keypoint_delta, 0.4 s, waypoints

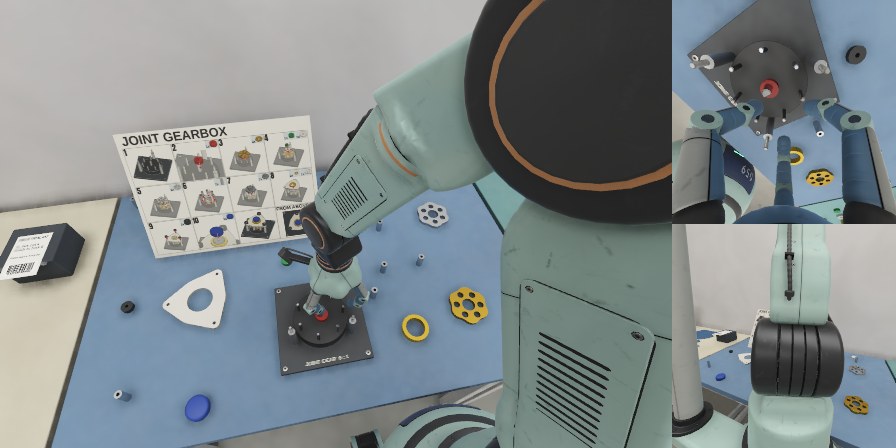R -3 601 269, -1 100 -1, 74 1 68, 53, tips 0 -35 147, 30 17 147, -29 17 147. Base. Camera 700, 0 80 60, 100 0 0

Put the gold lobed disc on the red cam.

R636524553479500456525500545t500477500i521512500m478513500 B500500500
